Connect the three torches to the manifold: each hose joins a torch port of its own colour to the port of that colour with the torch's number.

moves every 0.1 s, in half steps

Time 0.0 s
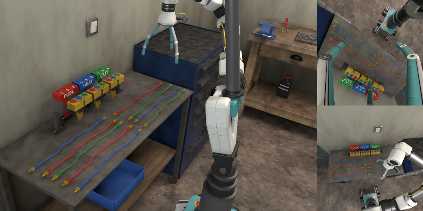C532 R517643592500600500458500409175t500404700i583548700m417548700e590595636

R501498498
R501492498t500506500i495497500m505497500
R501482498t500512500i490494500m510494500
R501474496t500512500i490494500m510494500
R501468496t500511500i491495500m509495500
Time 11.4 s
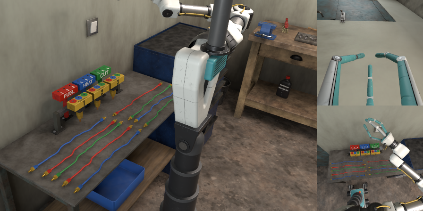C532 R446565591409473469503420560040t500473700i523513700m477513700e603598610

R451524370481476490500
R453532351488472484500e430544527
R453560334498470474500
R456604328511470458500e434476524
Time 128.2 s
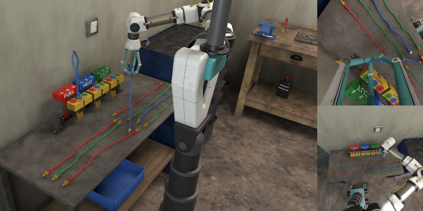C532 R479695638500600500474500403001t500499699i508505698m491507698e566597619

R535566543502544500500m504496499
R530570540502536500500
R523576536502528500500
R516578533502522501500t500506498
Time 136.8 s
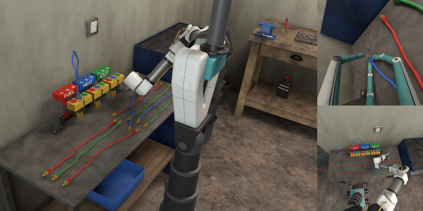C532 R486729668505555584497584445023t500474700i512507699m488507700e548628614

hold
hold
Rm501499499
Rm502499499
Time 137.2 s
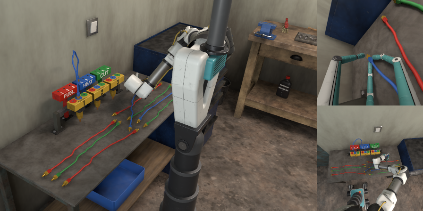C532 R485729668505550587497587450022t500474700i512507699m488507700e547630613

Rt500504499i498499500m502499500
Rt500510499i500500501m500501500
Rt500513500i500501500
Rt500501499i496498498m504498498
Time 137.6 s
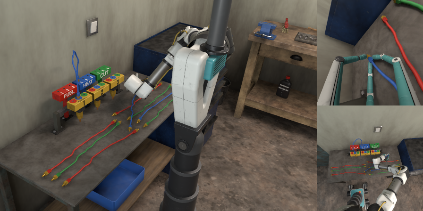C532 R485729668505550587497587450018t500482699i512507700m488507700e547630613

Rt500501498i489494496m511493496
Rt500506496i482490493m518489493
Rt500511496i480489492m520489492
R501494498i481491492m519492492
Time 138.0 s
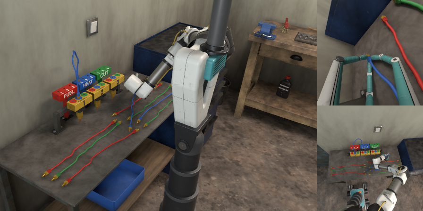C532 R485729668505550587497587450010t500484697i509503698m492503698e547630613

hold
hold
hold
hold
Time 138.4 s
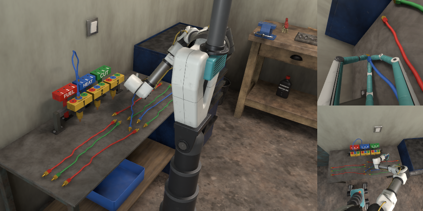C532 R485728668505550587497587450009t500485697i509503698m492503698e548629613

R510484491495498497500t500518493i470486485m530486485
R523470484489498496500t500528488i460479476m541480476
R544452475480498494500i459479475m541480475
R558436466471498492500i459478474m542479474
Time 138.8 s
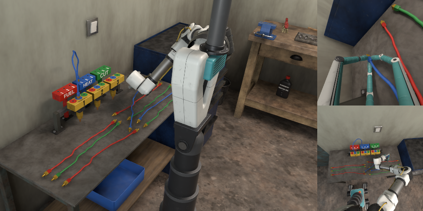C532 R488726666505554584499584446007t500487696i508504698m492503698e552626615

R569418451461496491500i458478474
R567404433452494489500
R545400409448492488500
R515404388446490488500e568434503
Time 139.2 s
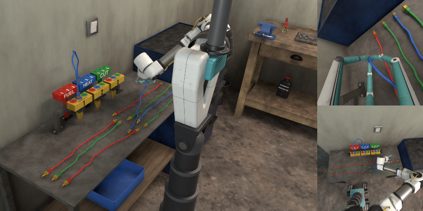C532 R498714656507572569505569428007t500487696i508504698m492503698e570614618

R481416373448490489500e523450503
R458428366451492491500e489460505
R443436363455492492500e464468506
R436442365457492492500
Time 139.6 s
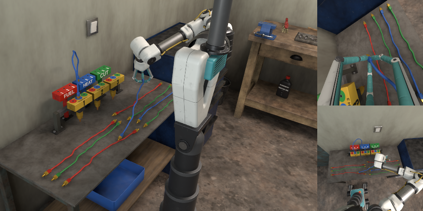C532 R493702632508589546512545411007t500487696i508504698m492503698e572607618

R430442366457492492500
R425440374453490492500t500525490m543480474
R424430393443488493500
R427420425433486493500
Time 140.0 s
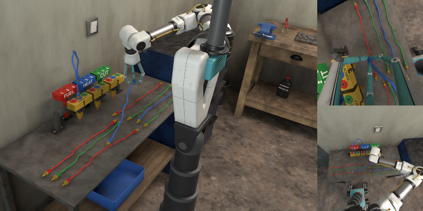C532 R482693612510597522519520404007t500487696i508504698m493503698e561602619

R441412493427484494500i457479473
R452414558425484497500
R439430592430486500500e442480497
R413450594439488502500e392494488
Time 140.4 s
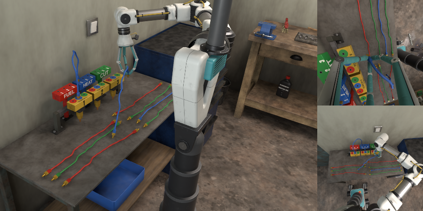C532 R474682615512599488526486405007t500487696i508504698m492503698e556598619

R393474570455490502500e362504479
R387494545470492503500e349512470
R413516522482496502500
R443526511
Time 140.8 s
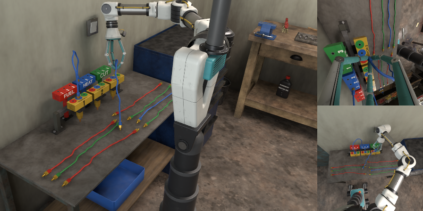C532 R456681624513594467531465412007t500487696i508504698m493503698e534598615

R472526504t500524491m544480473
hold
hold
hold
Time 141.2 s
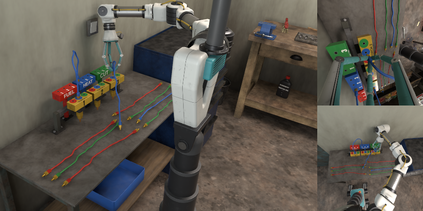C532 R454684625512593466531464412007t500487696i508504698m493504698e529601613

hold
R502502500
R502508501
R502512501
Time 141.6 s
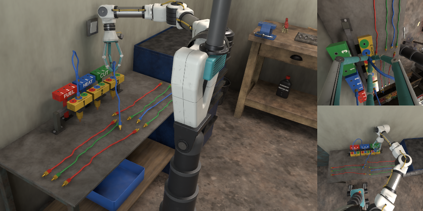C532 R454684625512593467531465412007t500487696i508504698m493504698e529601613

R502512500
R501514498t500523491i456479472m544481472
R501514498
R501518496
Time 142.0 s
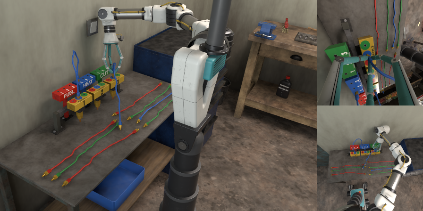C532 R454687625512593467531464412007t500487696i508504698m493504698e529602613

R501518496
R501514496
hold
hold
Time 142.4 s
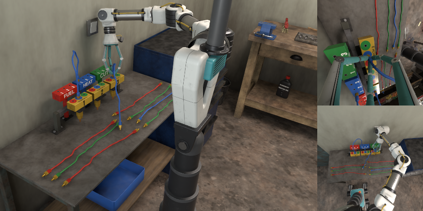C532 R454689625512594467531465412007t500488696i508505698m493504698e528603613

Rt500521492m544480472
hold
hold
hold
R503500495514500505500t500511497i476489489m524489489
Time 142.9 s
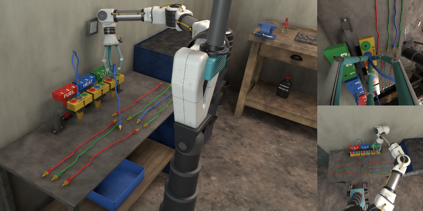C532 R454689625512593467531464412007t500487696i508505698m493504698e528604613

R504498493525500509500t500501500i500500501m500500501
R506496490536500512500t500501500i499500500m501500500
R508496490541500515500t500500499i499499500
R506494488542500515500m502498499e563478516
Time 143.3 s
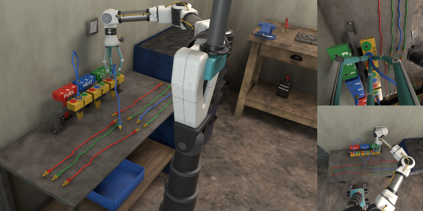C532 R454690625507598482532480407011t500487696i510507699m491507699e537601616

R506492488541500515500e558486513
R504492489529500512500i497497499m503497499e537488508
Rt500501500m504497498
Ri496497498
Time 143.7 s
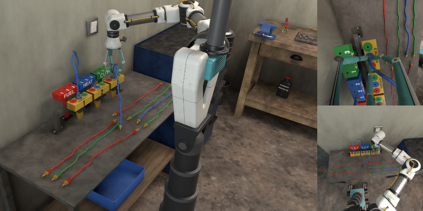C532 R454689625501600500533499406011t500486695i510506699m490506699e544599617

Ri496497498m505497498
Rt500501500m505497498
Ri495496498m506496498
Rt500502500
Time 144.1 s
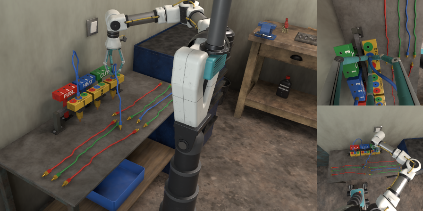C532 R454689625500600500533500406011t500486696i510506699m491505699e544599617

Rt500494503i496497498m503498499
R502498500t500507499i481489492m518490492
R500498502t500521492i466481481m533481482
Rt500530486i457476473m542477473
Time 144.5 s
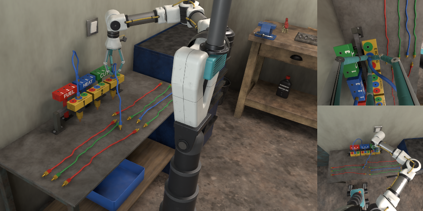C532 R454689625500600500533500406008t500486697i508504698m492504698e544599617

R500498502m542477474
Rt500526489
hold
R500496500
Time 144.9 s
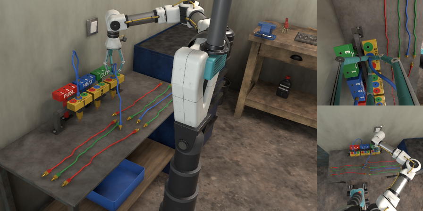C532 R454689626500600500533500406007t500488696i508504698m492504698e544599617

hold
hold
R500496498t500524490i460477476m540478476
Rt500522491i462479478m537479478
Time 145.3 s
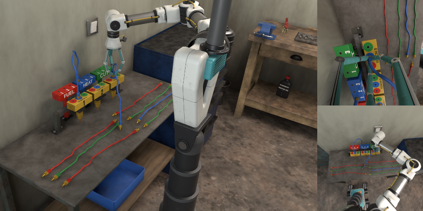C532 R454689625500600500533500406007t500488696i508504698m492504698e544599617

R501496496t500520492i464480479m536480479
Rt500519493i465480480m534481481
Rt500518493i466481481m534482481
Rm533482482
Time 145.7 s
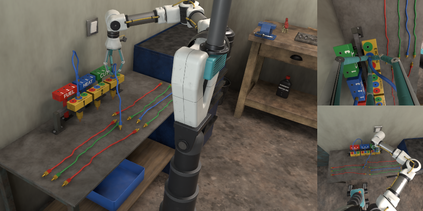C532 R454689625500600500533500406008t500487696i508504698m492504698e544599617

Rt500518493i466482481
hold
Rt500522492i462479478m538480478
R500502498t500525490i459477475m541478475
R501510496t500525489i458477473m542478474
R501518496
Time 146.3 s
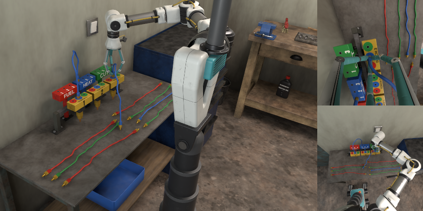C532 R454689625500600500533500406007t500488696i508504698m492504698e544599617

R501526496i457477473
R500532498
R500536500i458478474
R502534500t500526489i459477475m541477475
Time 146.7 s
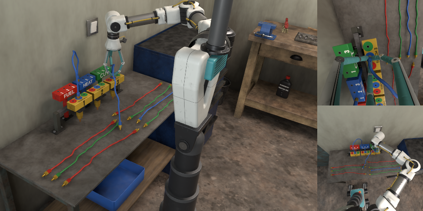C532 R454691625500600501533501406006t500489695i507504698m493505698e543600617

hold
R502518500
R502510500
R502506500
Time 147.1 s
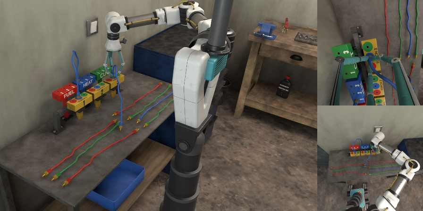C532 R454691625500600500533500406006t500489695i507504697m493505697e543600617

R501500498
hold
hold
hold
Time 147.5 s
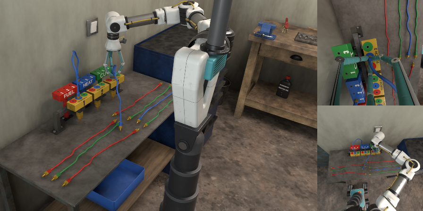C532 R454691625500600500533500406006t500489695i507504698m493505698e544600617

R503498497
hold
R503496495
hold
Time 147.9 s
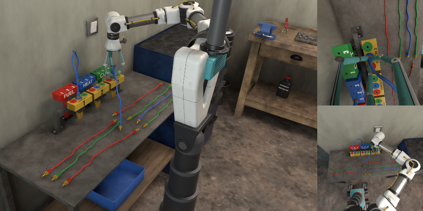C532 R454691625500600500533500406006t500488695i507504698m493504698e544600617

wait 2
R501498498t500514495i478487490m522488490
Rt500501500i499500500m501500500
Rt500499500i500501500m499501500
R501496498t500499500i501501500
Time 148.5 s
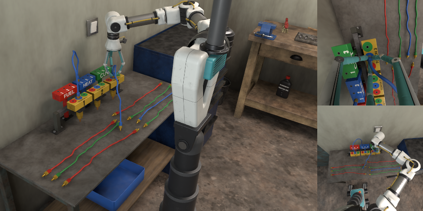C532 R454691625500600500533500406011t500486696i510506699m490506698e544600617

R501482496t500498499i501500499m499500499
R501464496t500498500i502500500m499501500
R501438496502500501500t500488502i511506500m488507500
R503416495503500503500t500484503i515509501m485509501
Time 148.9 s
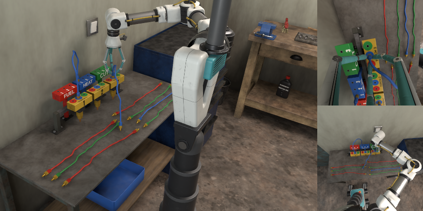C532 R454685625500600501533501406028t500477697i517509699m483510698e545599618

R506392492504500507500e531462503
R513374487507500511500t500496502e544454504
R533372466507504511500t500501501
R554384440507508513500
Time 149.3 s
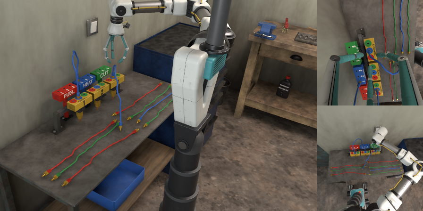C532 R456667623494600504532506405046t500470699i525514699m475515699e551592618

R577416414505512511500
R588448395502518510500
R587476379497526505500
R574494368491536504500
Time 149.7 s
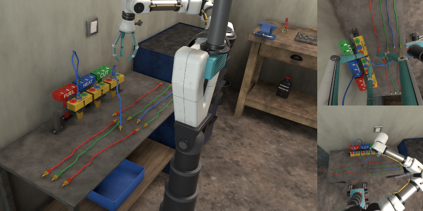C532 R469659607489599506522508403046t500470699i525515699m475515699e565591619

R553508358484548502500e530498497
R535518352479556499500t500499500
R518526350476564495500
R506532349473568492500
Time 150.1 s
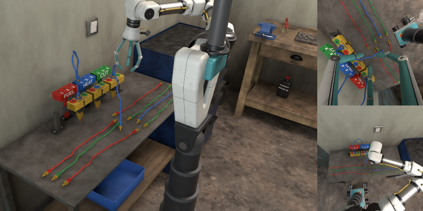C532 R475662584490599499491499400046t500470699i525515699m475515699e567590619

R500540352471574490500
R495546355471576488500
R496564367470580486500e447518500
R496584386469580483500
